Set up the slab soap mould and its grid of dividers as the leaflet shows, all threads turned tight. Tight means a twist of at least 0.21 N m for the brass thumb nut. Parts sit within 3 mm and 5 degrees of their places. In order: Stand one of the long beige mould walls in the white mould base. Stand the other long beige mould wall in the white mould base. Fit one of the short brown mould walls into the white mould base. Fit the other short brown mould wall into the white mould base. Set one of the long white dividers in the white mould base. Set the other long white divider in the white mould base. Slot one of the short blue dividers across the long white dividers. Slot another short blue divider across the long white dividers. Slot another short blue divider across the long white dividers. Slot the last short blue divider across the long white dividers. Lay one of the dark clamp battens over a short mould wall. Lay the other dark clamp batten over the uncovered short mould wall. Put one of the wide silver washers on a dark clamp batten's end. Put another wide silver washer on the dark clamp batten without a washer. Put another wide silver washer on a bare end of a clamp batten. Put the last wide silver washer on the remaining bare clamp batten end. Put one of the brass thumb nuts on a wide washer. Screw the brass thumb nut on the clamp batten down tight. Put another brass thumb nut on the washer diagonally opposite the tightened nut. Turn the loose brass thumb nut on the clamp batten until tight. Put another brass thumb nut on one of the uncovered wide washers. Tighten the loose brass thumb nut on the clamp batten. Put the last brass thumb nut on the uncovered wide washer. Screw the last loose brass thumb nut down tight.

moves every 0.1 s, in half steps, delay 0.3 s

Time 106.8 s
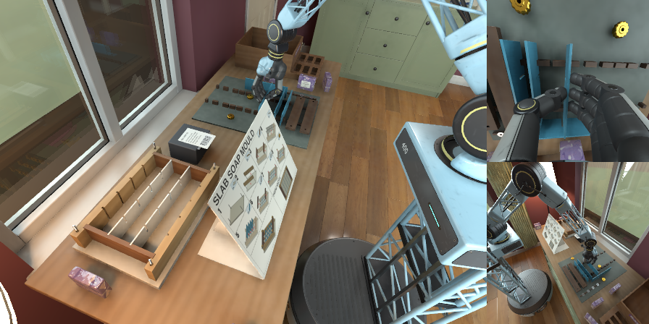C546 R539660507490599504406490533000t500488676i530511678m500510678r470509678e595502447

R457448425500484500500
R443476405500480500500
R440488400500478500500
R440494400499476498500
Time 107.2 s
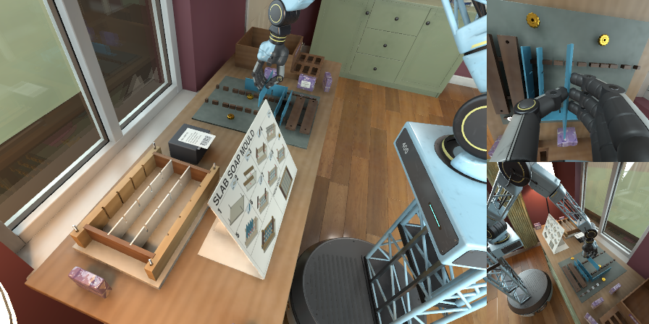C546 R536644501490599504405489528000t500489675i530511678m500510678r470509678e598491438

R442496399499474498500
R441496398498474501500
R441494398498472501500
R440494401500472500500
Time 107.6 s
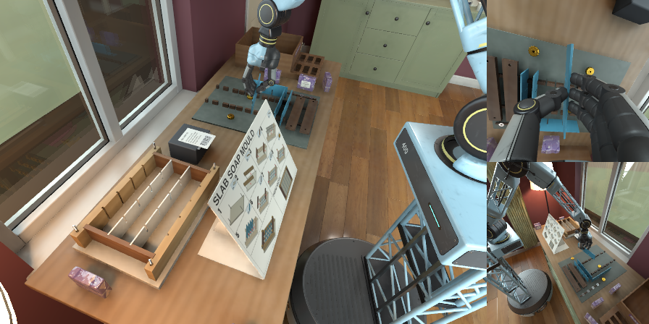C546 R524641480490599502401489511000t500489675i530511678m500510678r470509678e592487429

R439494399500470500500
R439494399499470498500
R442494399499470498500
R440496400498468501500
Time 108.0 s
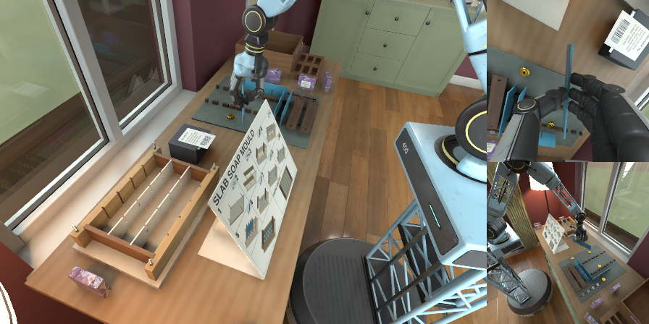C546 R512640459489599500401489491000t500489675i530511678m500510678r470509678e586485422

R442496399498468501500
R442494399500468500500
R442494399500468500500
R439494399498468501500
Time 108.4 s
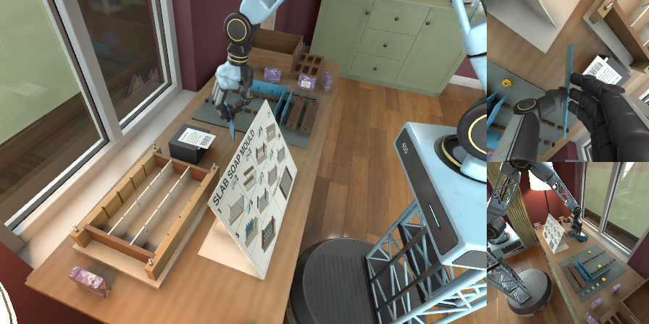C546 R499639437490599497405489469000t500489675i530511678m500510678r470509678e580485415

R440494401498468501500
R440494400500470500500
R441494398500470500500
R441494398500470500500e460520476
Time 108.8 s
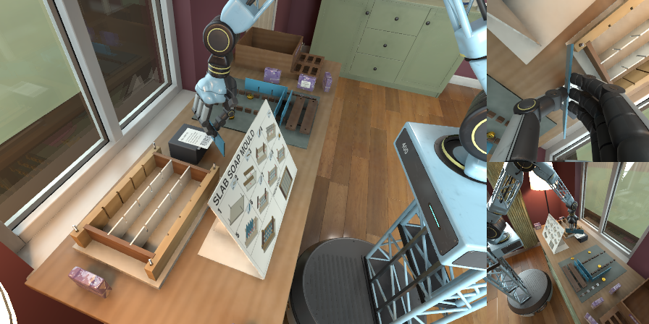C546 R487638416491599495415489448000t500489675i530511678m500510678r470509678e573486409

R442494399500470500500
R440494400498470501500
R439494399498472501500
R442494399500474500500
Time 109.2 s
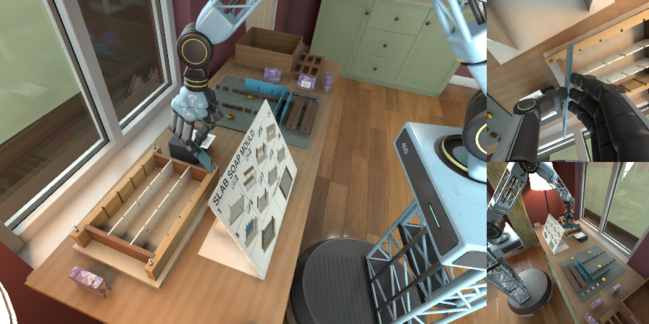C546 R475637395493599493429490431000t500489675i530511678m500510678r470509678e564490403

R442494399500474500500
R441496398498476501500
R440498401498478501500
R442506404501480502500
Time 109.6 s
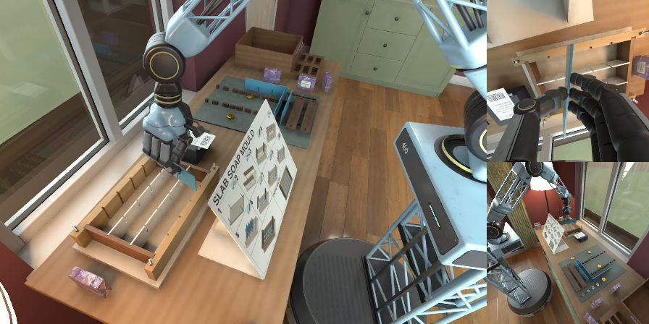C546 R463636374495599491444490418000t500489675i530511678m500510678r470509678e554496396

R447522410501480502500t500526486i500485493r500486494
R461538432500486500500
R480548467498492501500
R496540493
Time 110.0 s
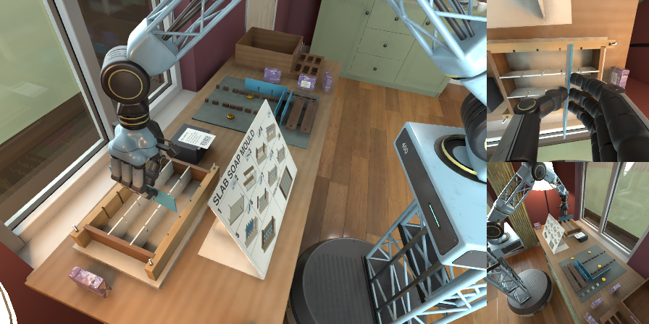C546 R451636353496600491458490410000t500489675i530511678m500510678r470509678e544504386

R502524503
R501510502
R500504500
hold
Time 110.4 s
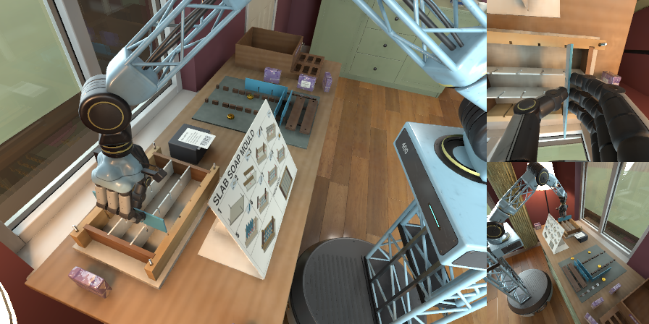C546 R447645346497599490463490408000t500489675i530510677m500510678r470509678e539510384

hold
R501500502
R501504502501498502500
R502508503
R501508502
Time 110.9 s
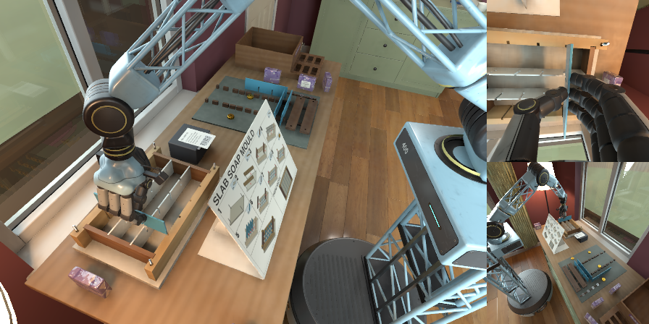C546 R447646346496599490463489408000t500489675i530510677m500510678r470509678e539511385

R501508502
R500508500
R500510500
R500510500
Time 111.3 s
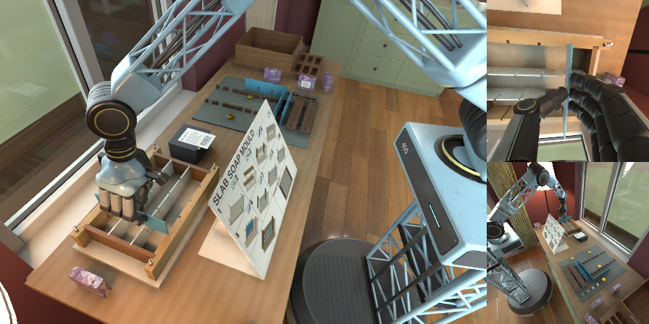C546 R447648347496599490464489407000t500489675i530510677m500510678r470509678e539511385

R500510500
R500510500
R500512500
R500512500
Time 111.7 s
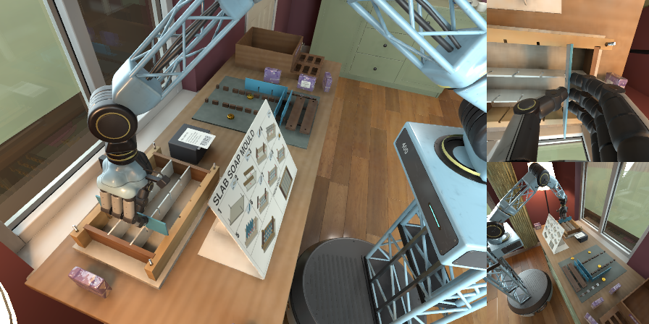C546 R447650347496599490464489407000t500489675i530510677m500510678r470509678e538512385

R500512500
R500512500
R500512500
R500510500
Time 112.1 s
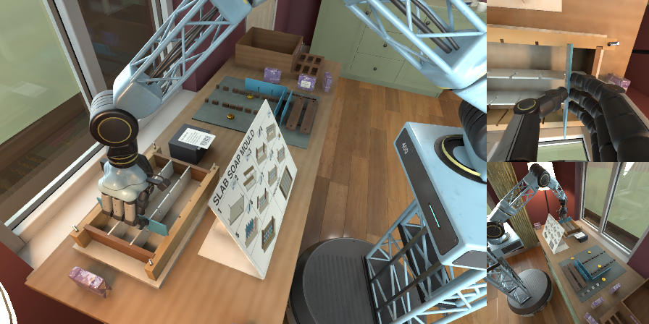C546 R447652347496599490464489407000t500489675i530510677m500510678r470509678e537514384

R500510500
R501510502
R499512503
R500512500
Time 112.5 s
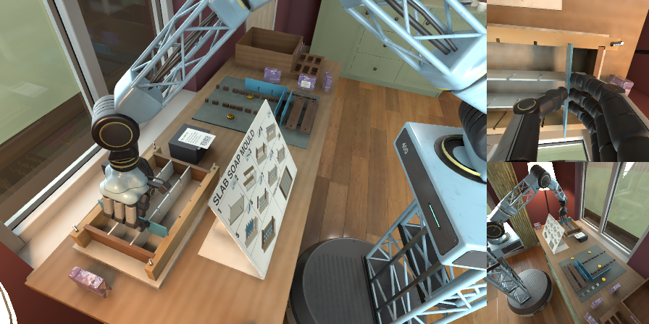C546 R447655347496599490464489407000t500489675i530510677m500510678r470509678e536515384

R500512500
R500510500
R500510500
R500512500
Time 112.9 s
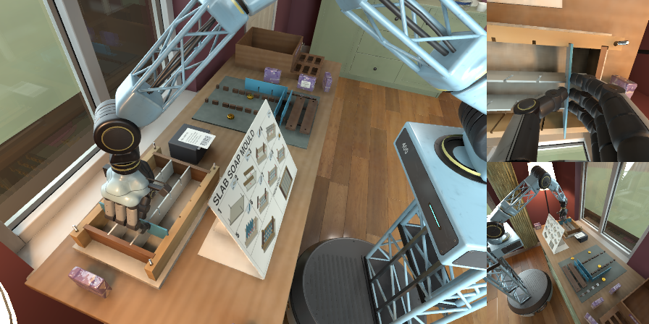C546 R447658347496599490464489407000t500489675i530510677m500510678r470509678e535517384

R500512500
R500512500
R500510500
R500510500
